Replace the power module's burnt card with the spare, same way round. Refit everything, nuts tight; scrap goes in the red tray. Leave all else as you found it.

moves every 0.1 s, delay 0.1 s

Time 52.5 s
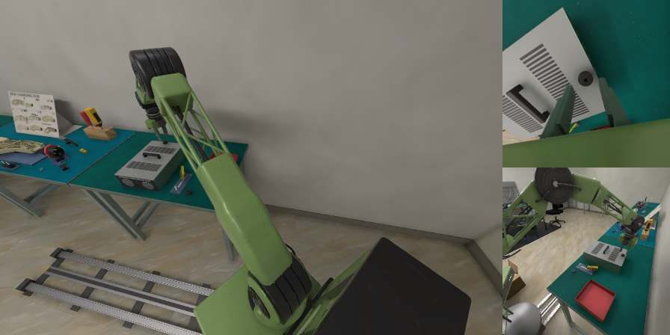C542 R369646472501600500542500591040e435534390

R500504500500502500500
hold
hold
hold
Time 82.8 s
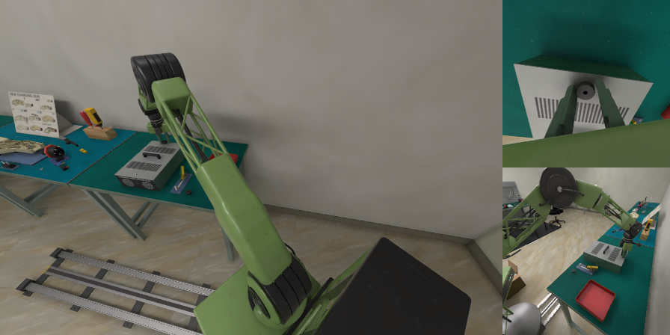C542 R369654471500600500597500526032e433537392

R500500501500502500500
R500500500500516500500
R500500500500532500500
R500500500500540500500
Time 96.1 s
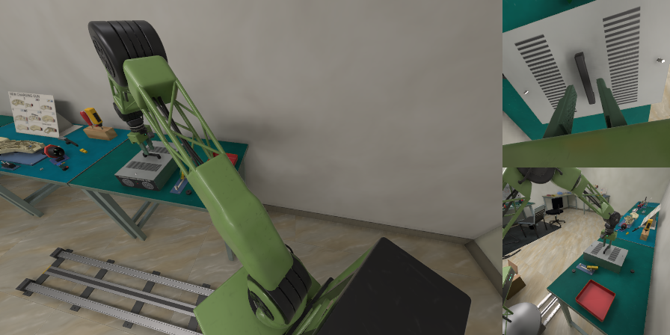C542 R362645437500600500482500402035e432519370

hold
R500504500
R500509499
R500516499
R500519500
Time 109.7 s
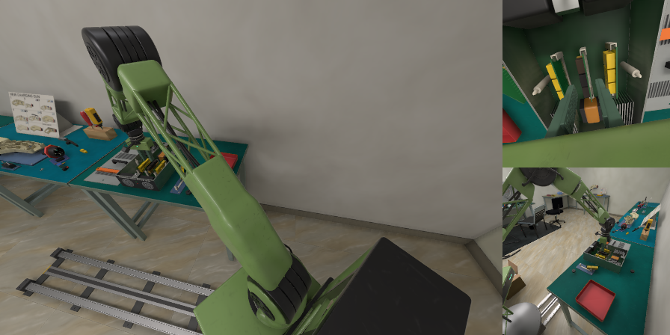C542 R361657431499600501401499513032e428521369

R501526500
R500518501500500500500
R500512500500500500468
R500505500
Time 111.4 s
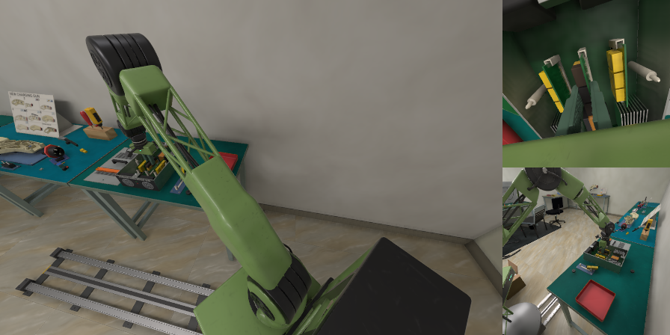C542 R361662431501600500402501517015e426525371

R501470500501501501500
R506469500501505501500
R515476501500510500500
R531481504499514500500
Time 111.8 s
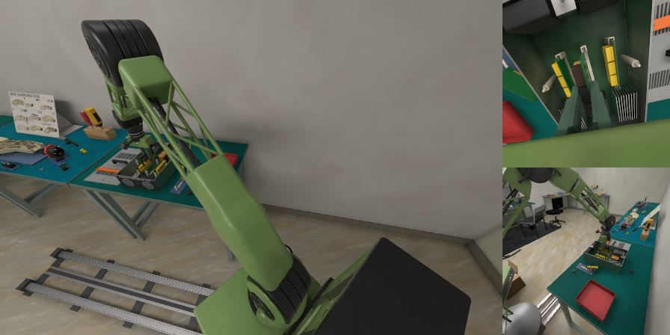C542 R363649431500600501403499523015e431518368

R545488506499516500500
R553494507500516500500
R555500507500516499500
R555504508500515499500
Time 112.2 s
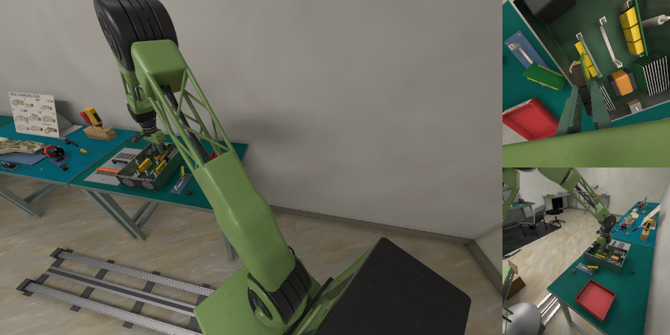C542 R385646434500600500412500547015e445509368

R555503507500515500500
R555502507500515500500
R555503507500515499500
R555503507500515499500
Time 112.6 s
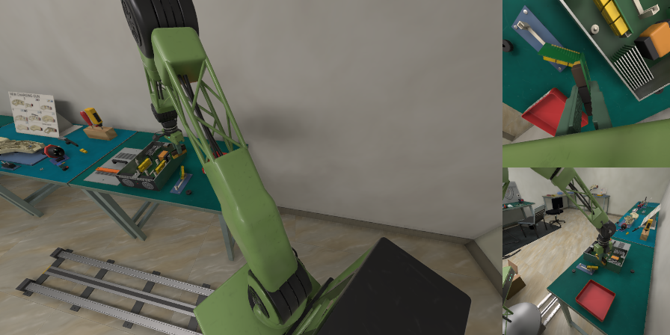C542 R406647437499600500423499564015e455504370

R555503507500515500500
R556502507500515500500
R555502507500515500500
R554504507499515499500
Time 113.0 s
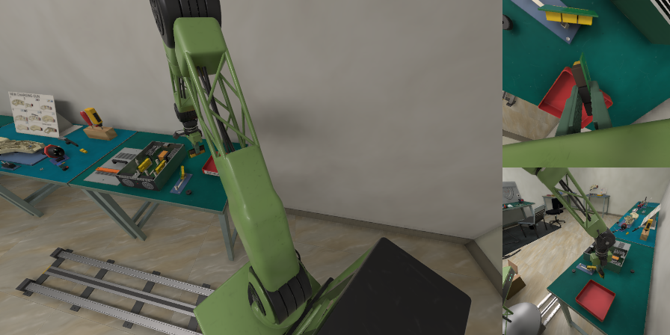C542 R430648440499600501439499579015e468500372

R553505507499515499500
R548507506500514500500
R540510505501513500500
R526514503500510499500
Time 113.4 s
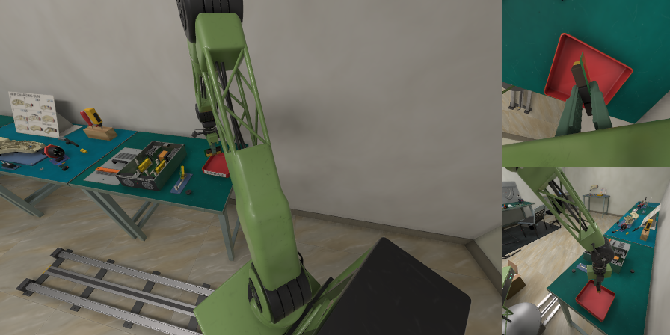C542 R453652443499600500460500592015e482498376

R513514502500507499500
R504509501
R501503500500501500500
hold
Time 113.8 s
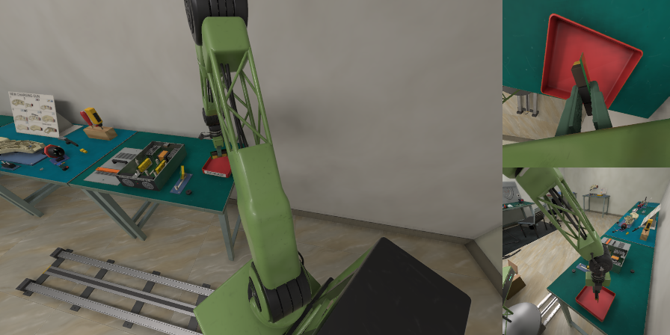C542 R457656444500600500466500594015e483500379

hold
hold
R500503500
R500509500
R500517500
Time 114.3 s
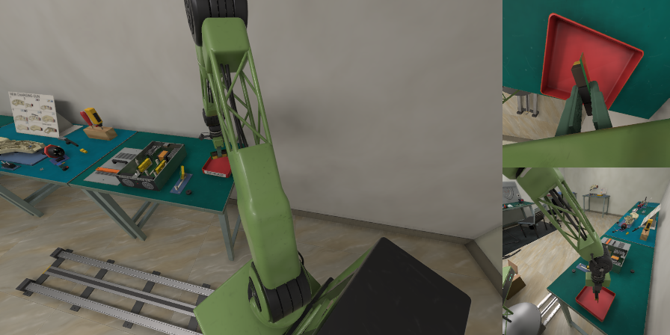C542 R457657444500600500466500594015e483500380

R499522500
R499522501
R500520500
R500516500
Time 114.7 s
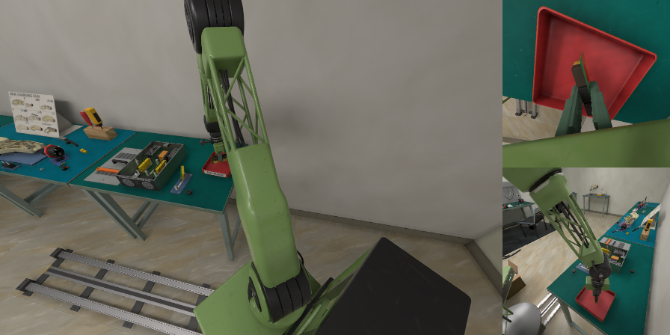C542 R457666444500600500466500594015e481505385

R500511500
R500506500
R501502500500500500519
hold
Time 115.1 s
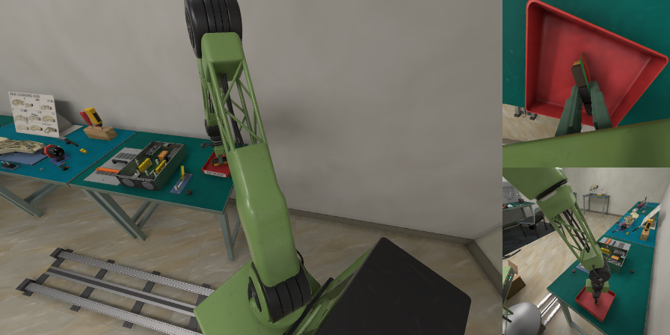C542 R457670444500600500466500594015e479508388

R500500500
hold
hold
hold
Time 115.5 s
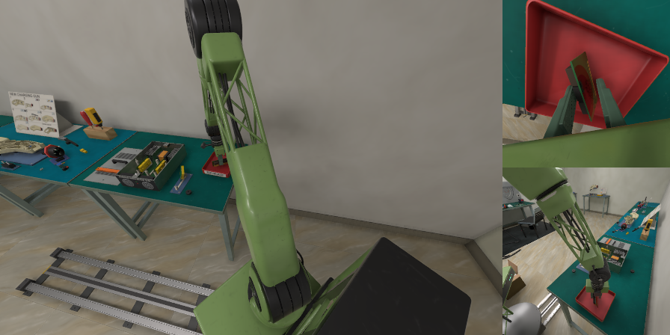C542 R457670444500600500466500594034e479508388

hold
hold
hold
hold
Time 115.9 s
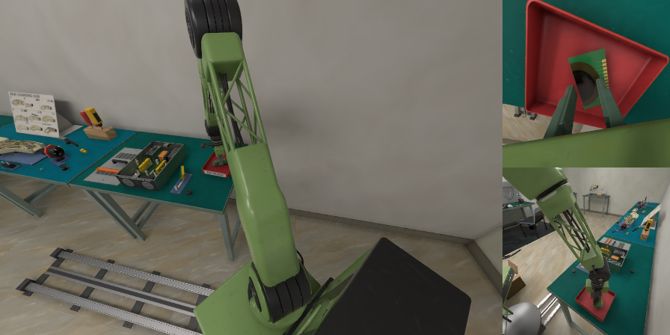C542 R457670444500600500466500594034e479508388

hold
R500497500500500500540
R500493500500500500540
R500491500500500500540
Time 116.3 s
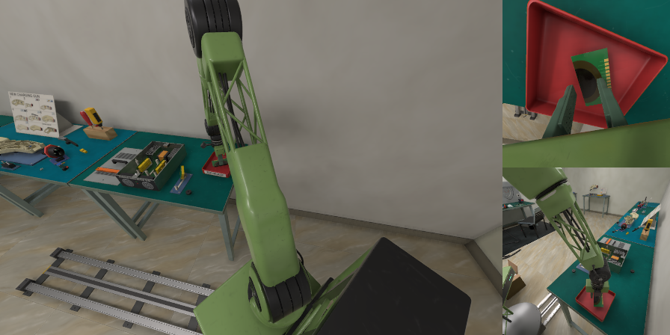C542 R457669444500600500466500594048e480507387

R500491500500500500540
R500488500500500500540
R498483499500500500528
R488478495499500501500
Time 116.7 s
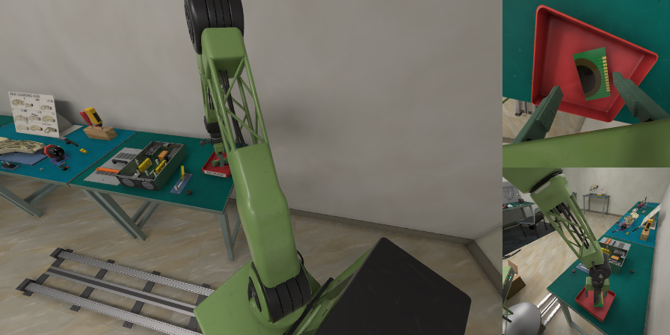C542 R457663444500600500466500594104e481504384

R475477489498500502500
R461483484497500502500
R452491481496500503500
R448496479495500503500
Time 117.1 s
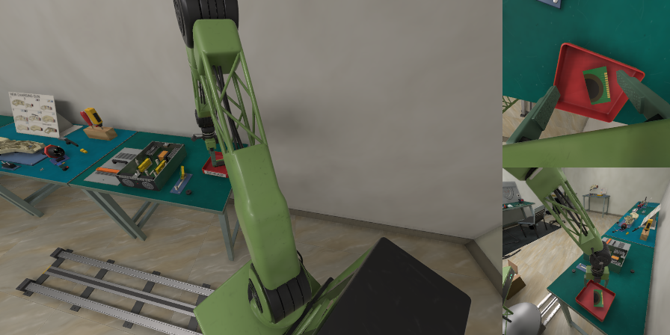C542 R444656439497600497466502594104e478501378

R448497478496500503500
R447497478496500503500
R448497479496500504500
R453499481496500504500
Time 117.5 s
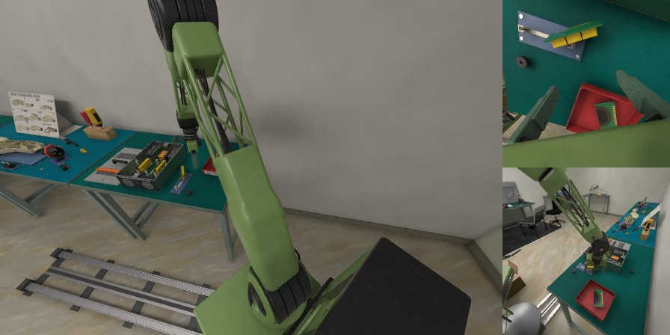C542 R422655429493599491466507594104e466502374

R461501484497500503500
R472504489497500502500
R482506492498500502500
R492505496
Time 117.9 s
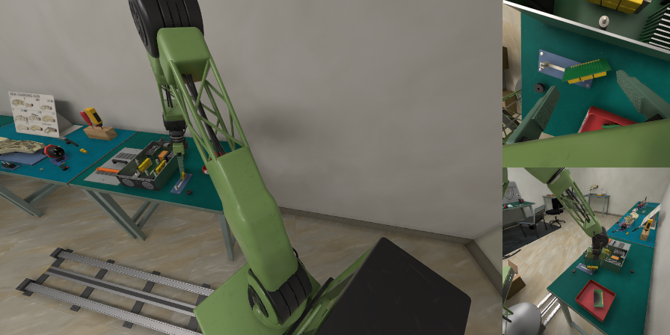C542 R407656423490599486465510593104e458504372

R498502499
hold
hold
R500500500
hold
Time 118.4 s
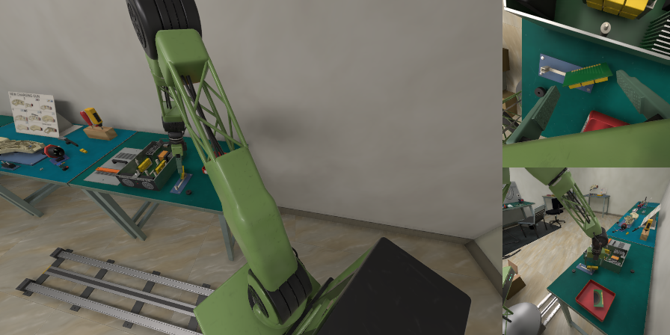C542 R405657422489598486465509593104e456505372

hold
R500504500
R499508499
R499512499
R499513498
R498514498
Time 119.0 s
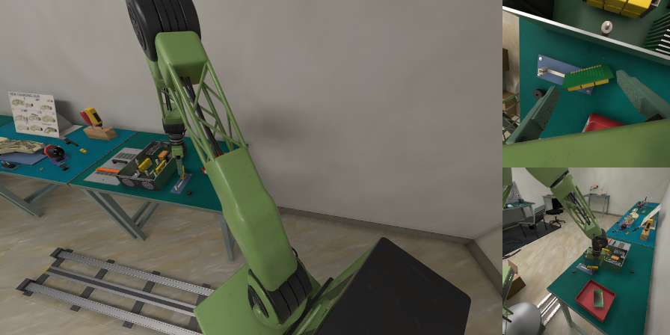C542 R405660422489598486465509593104e455507373

R498514498
R499511499
R499507499
R499504499
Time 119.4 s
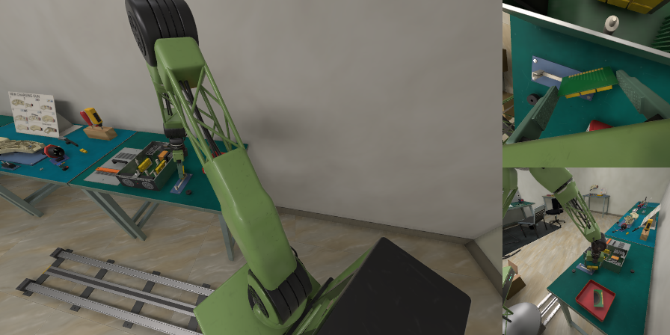C542 R405665421489598486465510593104e453510376

hold
hold
R500499500500500500487
hold
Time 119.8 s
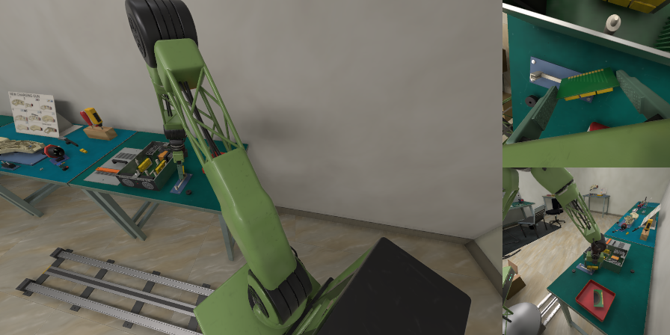C542 R404666421489598486465509593104e452510376

R500500500
hold
hold
hold
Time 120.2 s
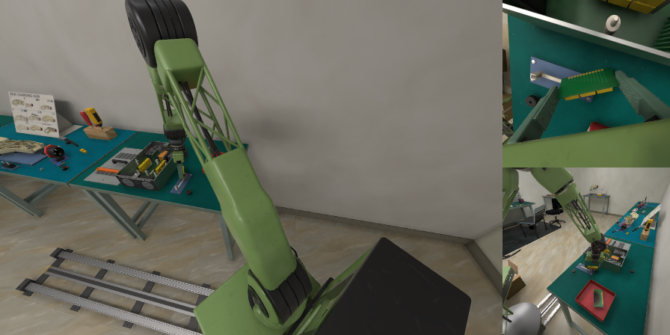C542 R404666421489598486465509593099e452510376

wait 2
R500494500
R500487500500501500500
R501476500500502499500
R500466501500504497500
